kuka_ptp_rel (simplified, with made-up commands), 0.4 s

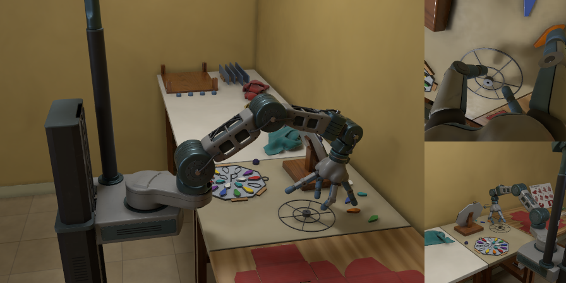R joints 30 -30 49 66 -8 79 103, 637 -66 51, -24 3 -97, -10 -100 0, 49, tips 0 -34 157, 120 0 142, 0 34 157, -124 0 138. Torso joints 576. Base. Camera 20 -1304 884, 17 89 -42, 98 -19 0

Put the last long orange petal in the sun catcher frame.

PTP_REL {A1 2.91, A2 -3.13, A3 6.54, A4 -15.06, A5 -1.64, A6 4.15, A7 -29.11}
GRIP(49.6)
SET_index({index_x 0.7, index_y 0.0, index_z -1.6})
